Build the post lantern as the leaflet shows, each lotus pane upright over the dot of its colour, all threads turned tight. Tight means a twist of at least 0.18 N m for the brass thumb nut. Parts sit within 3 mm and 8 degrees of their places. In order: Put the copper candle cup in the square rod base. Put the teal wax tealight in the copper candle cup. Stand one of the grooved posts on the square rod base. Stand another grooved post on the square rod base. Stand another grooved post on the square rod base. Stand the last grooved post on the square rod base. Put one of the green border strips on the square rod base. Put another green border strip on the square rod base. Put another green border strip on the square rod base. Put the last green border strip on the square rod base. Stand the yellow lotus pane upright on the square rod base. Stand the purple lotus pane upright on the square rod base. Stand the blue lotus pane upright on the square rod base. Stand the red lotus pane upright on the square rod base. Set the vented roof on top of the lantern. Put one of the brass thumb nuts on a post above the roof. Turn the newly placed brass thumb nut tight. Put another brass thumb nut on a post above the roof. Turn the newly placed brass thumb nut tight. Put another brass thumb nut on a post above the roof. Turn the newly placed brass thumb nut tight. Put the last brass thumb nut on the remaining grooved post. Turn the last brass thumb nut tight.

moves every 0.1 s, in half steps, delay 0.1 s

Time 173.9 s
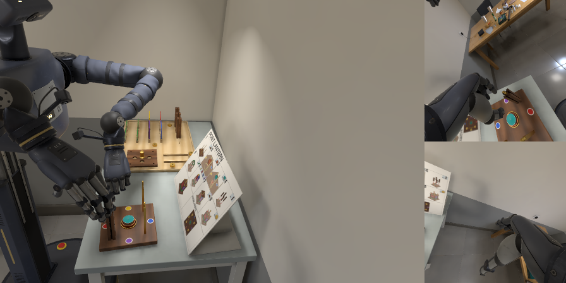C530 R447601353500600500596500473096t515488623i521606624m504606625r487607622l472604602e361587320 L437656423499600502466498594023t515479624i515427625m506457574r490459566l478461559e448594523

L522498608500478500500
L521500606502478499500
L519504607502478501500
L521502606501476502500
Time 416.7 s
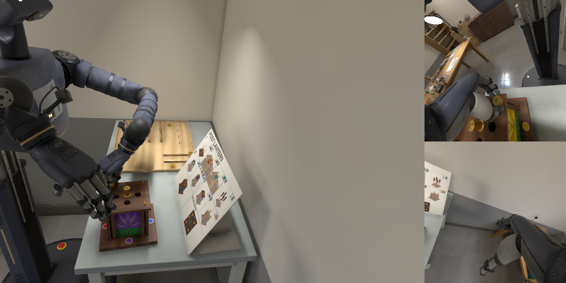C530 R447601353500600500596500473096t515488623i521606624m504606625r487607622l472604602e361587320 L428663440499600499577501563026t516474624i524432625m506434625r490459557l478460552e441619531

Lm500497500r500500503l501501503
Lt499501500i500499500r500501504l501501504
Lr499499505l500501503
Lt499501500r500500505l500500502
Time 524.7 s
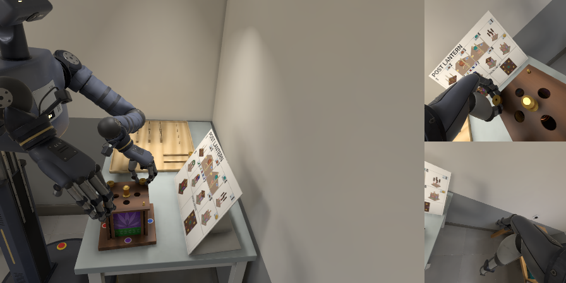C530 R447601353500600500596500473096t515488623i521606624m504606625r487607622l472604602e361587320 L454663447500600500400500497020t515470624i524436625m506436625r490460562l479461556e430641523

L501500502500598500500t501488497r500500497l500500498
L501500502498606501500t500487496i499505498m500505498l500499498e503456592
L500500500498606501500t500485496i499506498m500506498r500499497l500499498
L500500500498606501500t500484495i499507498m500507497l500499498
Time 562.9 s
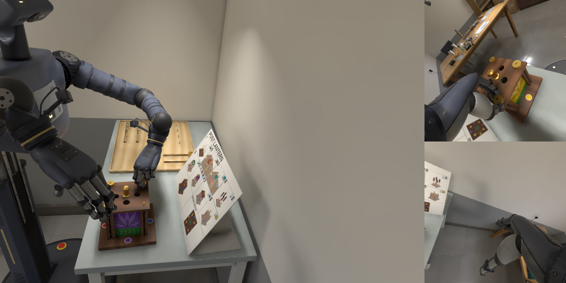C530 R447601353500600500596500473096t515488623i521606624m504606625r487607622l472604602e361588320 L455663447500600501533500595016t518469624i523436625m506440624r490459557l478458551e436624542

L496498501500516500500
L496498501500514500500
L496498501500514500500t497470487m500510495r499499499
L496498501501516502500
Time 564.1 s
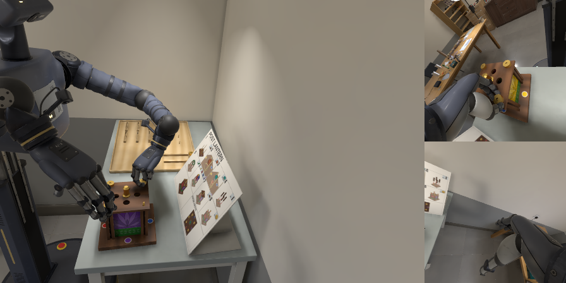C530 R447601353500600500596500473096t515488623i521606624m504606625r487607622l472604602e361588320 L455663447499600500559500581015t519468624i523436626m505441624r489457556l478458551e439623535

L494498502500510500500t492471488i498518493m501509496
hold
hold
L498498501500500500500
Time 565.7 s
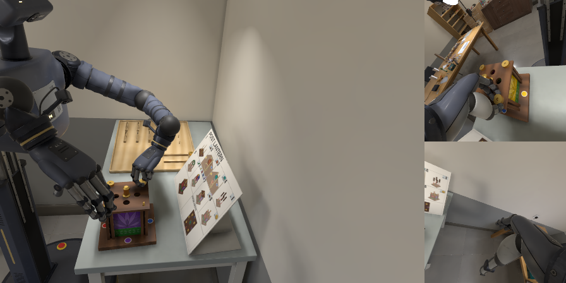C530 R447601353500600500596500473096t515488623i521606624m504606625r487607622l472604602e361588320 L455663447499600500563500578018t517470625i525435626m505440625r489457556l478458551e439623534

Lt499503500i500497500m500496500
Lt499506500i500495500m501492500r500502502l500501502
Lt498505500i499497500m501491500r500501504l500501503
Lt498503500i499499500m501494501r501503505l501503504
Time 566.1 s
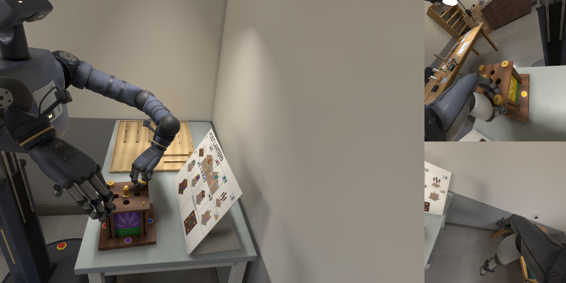C530 R447601353500600500596500473096t515488623i521606624m504606625r487607622l472604602e361588320 L455663447499600500563500577028t517475625i525430626m505433625r490458557l478459552e439623534

Lm501498501r500501506l501501505
Lr500500504
L500500500500482500500m500501500r500500504l500500503
L496500501502448499500
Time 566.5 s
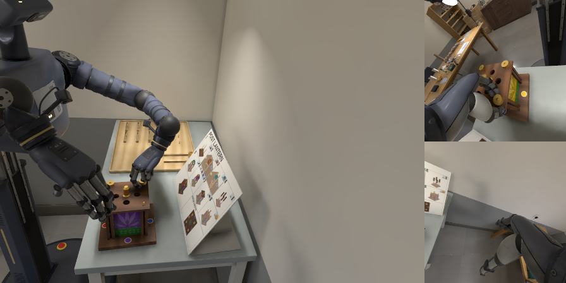C530 R447601353500600500596500473096t515488623i521606624m504606625r487607622l472604602e361588320 L455663447499600500562500578032t515477625i524430626m507430626r490459563l478460557e439623534

L495500503500446500500r500500502l500500502
hold
L498498501500494500500r500500501l501500501
hold
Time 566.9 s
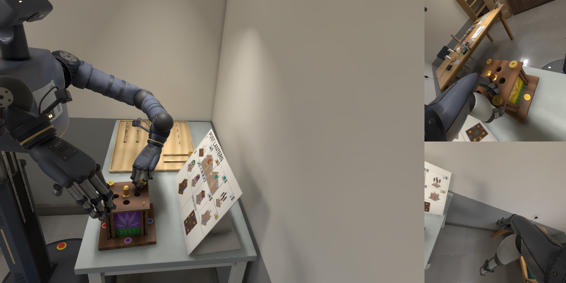C530 R447601354500600500596500473096t515488623i521606624m504606625r487607622l472604602e361588320 L454663448499600500538500592032t515477625i524430626m506430626r490460565l478461559e436625540

hold
hold
hold
hold
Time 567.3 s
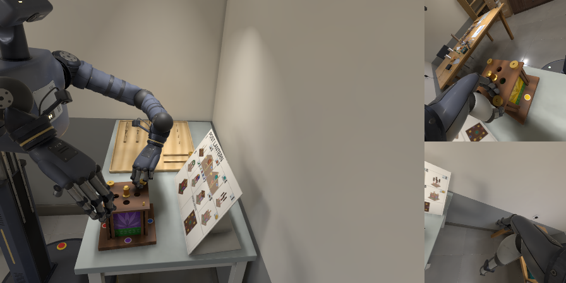C530 R447601353500600500596500473096t515488623i521606624m504606625r487607622l472604602e361588320 L454663447499600501538500593032t515477625i524430626m506430626r490460566l479461559e436625540

Lt500494500i500506500m500506500
hold
Lt500494500i500506500m500506500
Lt500495500i500506500m500506500
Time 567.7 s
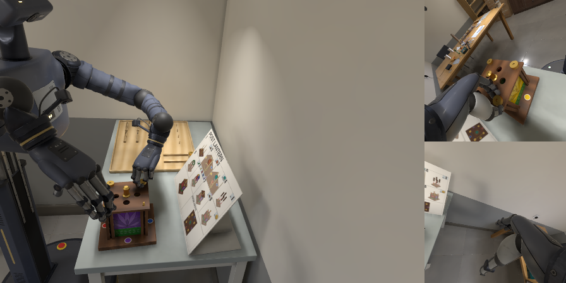C530 R447601353500600500596500473096t515488623i521606624m504606625r487607622l472604602e361588320 L454663447499600501538500593022t515472625i524435626m506435626r490460566l479461559e436625540

Lt500500499i500506500m500506500
Lt500493498i499504499m500504498
Lt502480493i498508496m500508495r500500498l500500498
Lt503469488i497513494m499513493r500500497
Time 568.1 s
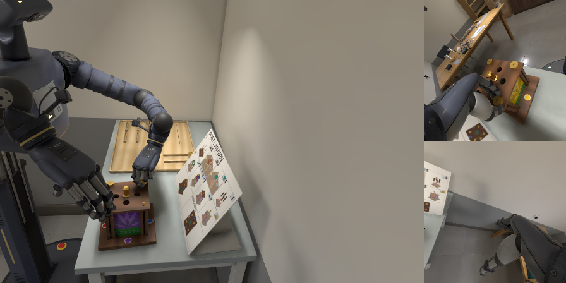C530 R447601353500600500596500473096t515488623i521606624m504606625r487607622l472604602e361588320 L454663447499600501538500593019t515472624i524438626m506438626r490460566l479461559e437625540

L501500502500502500500t504469487i497514494m499514493l501500497
L501498502498506499500t504470488r500500497
L500498500498510499500i498515494r500500497l501499498
L500498500499514498500l500500498
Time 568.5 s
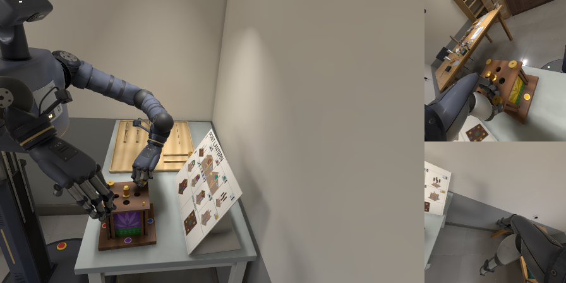C530 R447601353500600500596500473096t515488623i521606624m504606625r487607622l472604602e361588320 L454663448500600500541500591016t515469624i523438625m505438625r490460562l479461556e436625540

L500498500500514500500r500500497l500500498
L500498500500514500500
L500498500500514500500t502472488r500499497l500499498
L500498500500514500500
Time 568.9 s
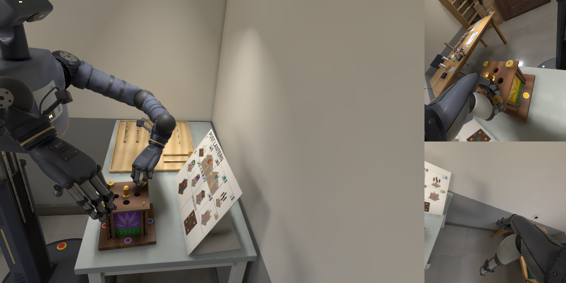C530 R447601353500600500596500473096t515488623i521606624m504606625r487607622l472604602e361588320 L455663448500600500550500586015t517468624i525439625m505438625r490460559l479461554e437624538

L498498501500514500500
L498498501500514500500t500472489r500499498l500499498
L498498501500514500500
L498498501500514500500
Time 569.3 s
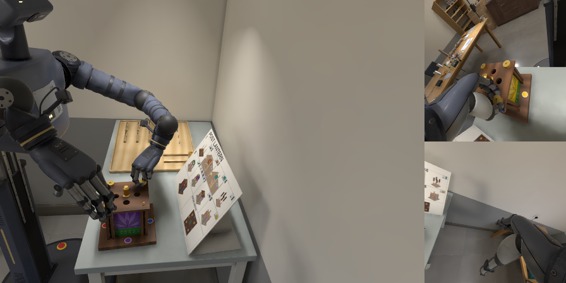C530 R447601353500600500596500473096t515488623i521606624m504606625r487607622l472604602e361588320 L455663448500600500559500581015t518468624i525438625m505439625r490459557l478459552e438624536

L498498501500514500500t498472489r499498499
L498498501500516500500
L496498501500516500500t496472489l500499500
L496498501500514500500
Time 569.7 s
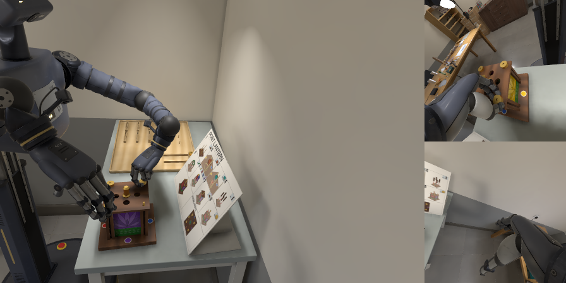C530 R447601353500600500596500473096t515488623i521606624m504606625r487607622l472604602e361588320 L455663448500600500567500574015t520468624i525438625m505439625r490457556l478459551e439624533

L498498501500514500500t495472488
L499498502500516500500
L498498501500516500500t493472488
L498498501500514500500
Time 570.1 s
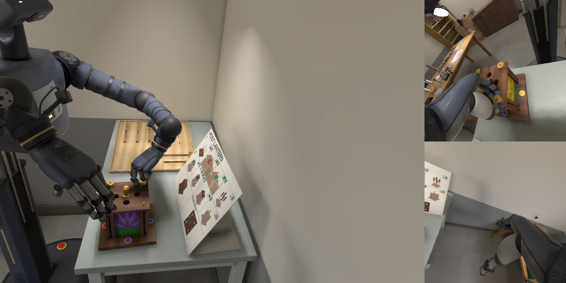C530 R447601353500600500596500473096t515488623i521606624m504606625r487607622l472604602e361588320 L455663448500600500574500567015t520468624i525438625m505439625r490457556l478458551e440623531

L500498500500514500500
L500500500500516500500
L500500500502516499500t492473488i497515495
L500498500502514499500
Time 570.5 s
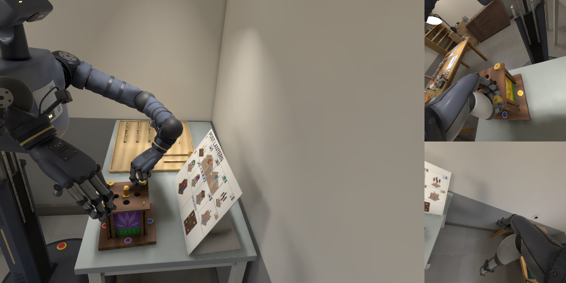C530 R447601353500600500596500473096t515488623i521606624m504606625r487607622l472604602e361588320 L454663448500600500581500559014t520468624i525439625m505439625r490457556l478458551e441622528

L501498498500512500500e506490490
L501498498498508501500t491473488i497512496
hold
hold
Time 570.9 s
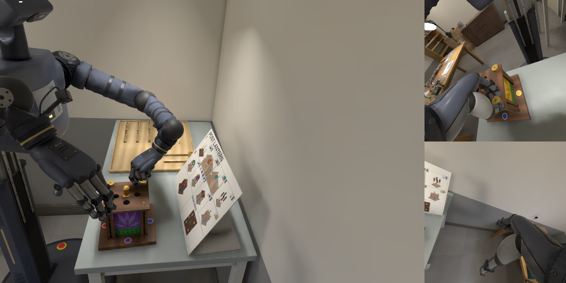C530 R447601354500600500596500473096t515488623i521606624m504606625r487607622l472604602e361588320 L454663448500600500585500553013t519467624i524441625m505438625r490457556l478458551e441621527

L499500498
Lt490473488m501515493
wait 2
Lt489473488i498511496
Lt495485495i499506498m500509497
Lt499498500i500501500m500501500
Lt500501500i500498500m500499500
Lt499502500i500497500m500497500
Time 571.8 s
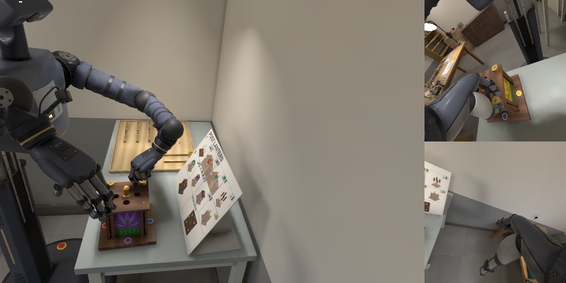C530 R447601354500600500596500473096t515488623i521606624m504606625r487607622l472604602e362588320 L454663448500600500585501553014t519468624i524441625m506437625r490457556l478458551e441621527

Lt499503500i500496500m500496500
Lt498506500i500492500m500493500r500501502l500501501
Lt496507500i499491500m500495500r500502504l501502503
Li499494501r501503505l501502506
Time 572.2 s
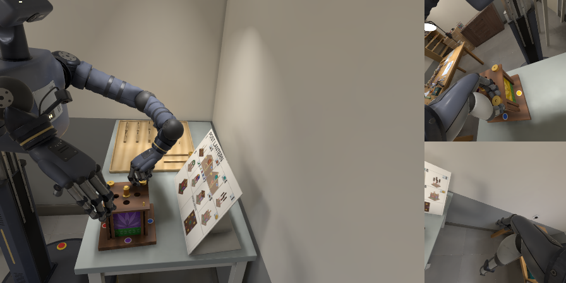C530 R447601353500600500596500473096t515488623i521606624m504606625r487607622l472604602e361588320 L454663448500600500585500553024t519473625i524436625m506433626r490457556l478458551e442621527

Lt497502500r500501506l500501503
Lm501500500
Lt499499500r500500504l500500502
Lr500500502
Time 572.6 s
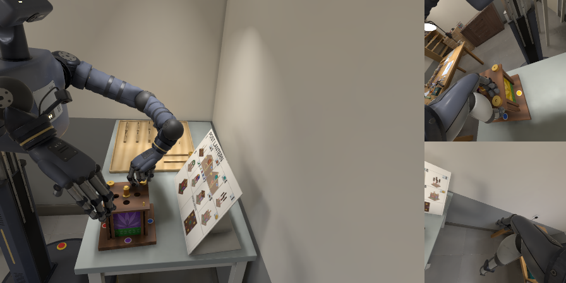C530 R447601353500600500596500473096t515488623i521606624m504606625r487607622l472604602e361588320 L454663448500600500585500553033t516478625i524430626m506430625r490460562l478460556e442621527

Lr500500502
Ll500500502
hold
L501500502500486500500
L500500500500458500500l501501501
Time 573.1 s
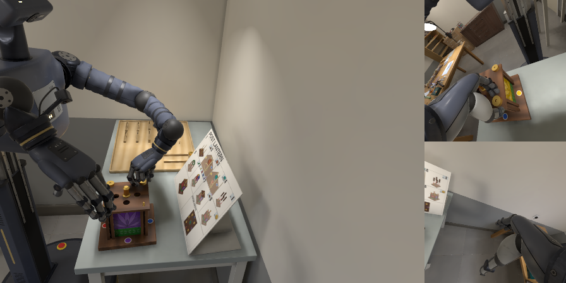C530 R447601353500600500596500473096t515488623i521606624m504606625r487607622l472604602e361588320 L454663448500600500585500553032t515477625i524430626m507430625r490459565l478460558e442621527

L500500500500434500500
L500500500500426500500
L501500502500426500500
L498500501500426500500
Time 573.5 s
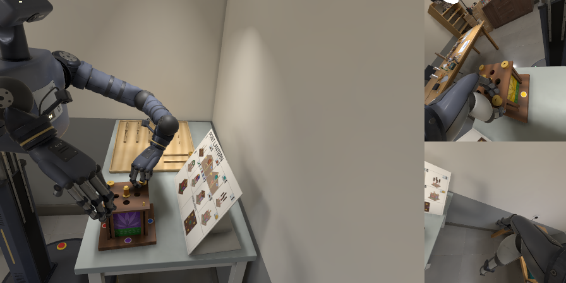C530 R447601353500600500596500473096t515488623i521606624m504606625r487607622l472604602e361588320 L455663448500600500556500583032t515477625i523430626m507430625r490459566l479461560e438624536

L498498499498440501500i500500499e484502541
L499498498498470501500
L500500500
hold
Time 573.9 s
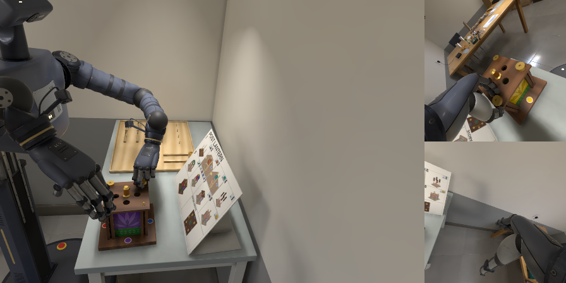C530 R447601353500600500596500473096t515488623i521606624m504606625r487607622l472604602e362588320 L454663448500600500518500598032t515477625i523430625m507430625r490459566l479461560e435625544

hold
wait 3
L502498499
Lt500495500i500503500m500505500
Lt500494500i500504500
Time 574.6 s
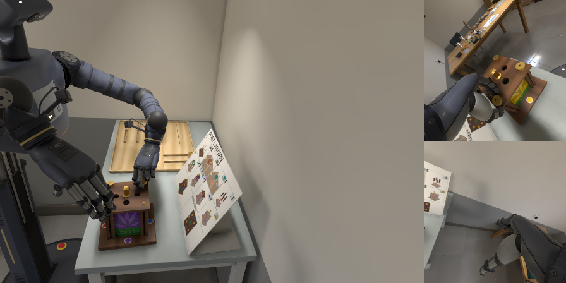C530 R447601353500600500596500473096t515488623i521606624m504606625r487607622l472604602e362588320 L454663448500600500518500598032t515477625i524430625m507430625r490459566l479461560e435625544

Lm500506500
Lt500495500i500504501m500506500
Lt500500499i500504501m500506500
L500500500i500505500m500501500
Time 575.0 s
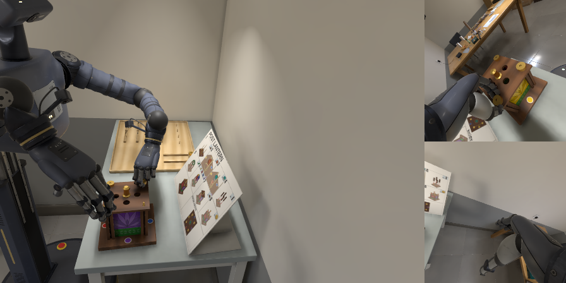C530 R447601353500600500596500473096t515488623i521606624m504606625r487607622l472604602e362588320 L455663448500600500518500598022t515472625i524434625m507436626r490459566l479461560e435625544

Li500507499
Lt500495499i500504499m499505498
Lt501483496i499508497m499510496r500500498l500499498
Lt502475492i498512495m499513494r500500497l501500497
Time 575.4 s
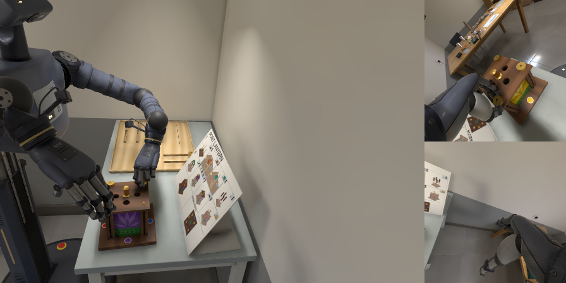C530 R447601353500600500596500473096t515488623i521606624m504606625r487607622l472604602e362588320 L455663447500600500518500598020t515472624i524438626m506438626r490459566l479461559e435625544

Lt503478493i498511496m500511495l501500497
L501500502502504499500r500500497l501500498
L501498502501510498500r500500497l500500498
L499498502501514498500t503477492i498513496m499513495l500500498
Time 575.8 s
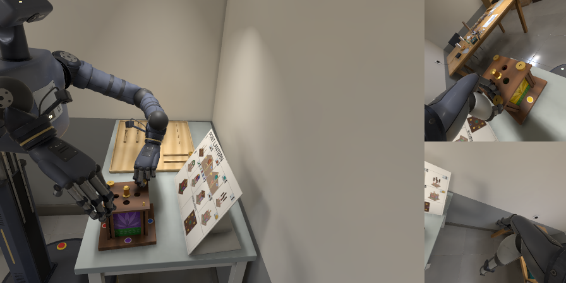C530 R447601353500600500596500473096t515488623i521606624m504606625r487607622l472604602e362588320 L455663447500600500520500598017t515470624i524438625m507439625r490460562l479461556e435625544

L499500502500514500500t503474490i497515495m499514494r500500497l500500498
L501500502501514502500t503471488i497517494m499515493l500499498
L499500502500516500500r500499497l500499498
L499500502500516500500l500499498
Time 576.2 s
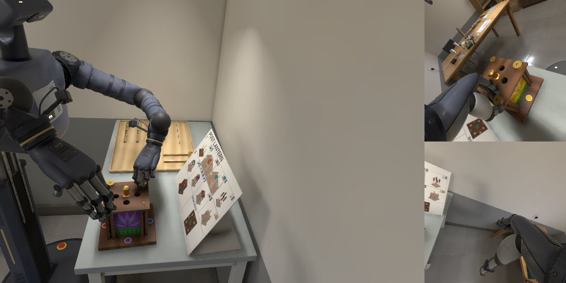C530 R447601353500600500596500473096t515488623i521606624m504606625r487607622l472604602e362588320 L455663447500600500530500595016t516469624i524437626m506439625r490460559l479460553e436624542

L499500502500514500500t501472489r500499498l500499498
L499500502500514500500
L499500502502514499500
L499500502502516499500r499499499l500499499
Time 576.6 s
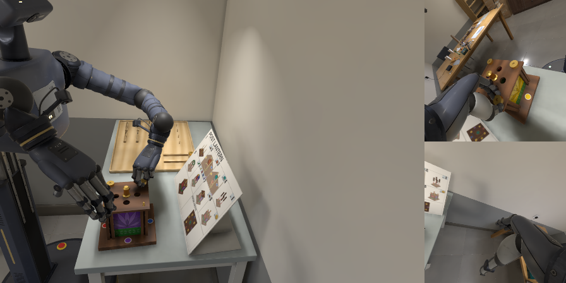C530 R447601353500600500596500473096t515488623i521606624m504606625r487607622l472604602e362588320 L455663447500600500540500592016t518469624i524437626m506440625r490459557l478459551e437624541

L499500502500516500500
L499500502500514500500
L497498503500514500500t497472489i497518493m499513494r500499500
L497500503500516500500
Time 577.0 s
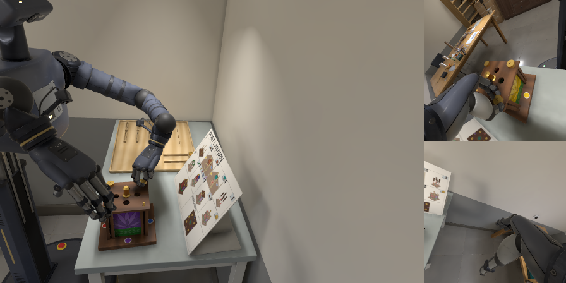C530 R447601353500600500596500473096t515488623i521606624m504606625r487607622l472604602e362588320 L455663447501600500549500587015t519469624i524437626m506440625r490458556l478458551e438624538

L498500501500516500500
L498498501500516500500
L498498501501514502500t495474489m501513494
L498500501502514499500
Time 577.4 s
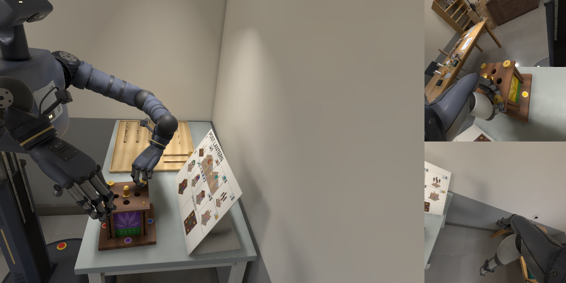C530 R447601353500600500596500473096t515488623i521606624m504606625r487607622l472604602e362588320 L455663448500600500557500582014t519468624i525438625m504440625r490457556l478458550e438624536

L498498501500516500500
L496498501500516500500
L496498501500516500500t494474488
L497498503500516500500
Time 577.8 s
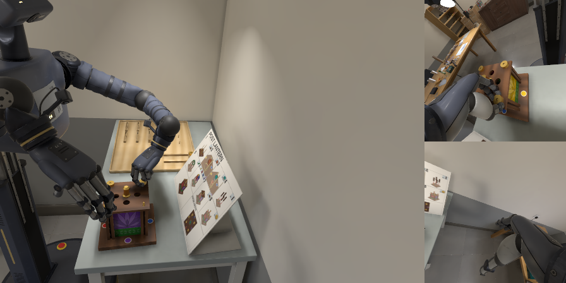C530 R447601353500600500596500473096t515488623i521606624m504606625r487607622l472604602e362588320 L455663447500600500566500575014t520468624i525438625m505441625r490457556l478458550e439623533

L497498503500514500500t492473489m501511495
L497498503500510500500
hold
hold
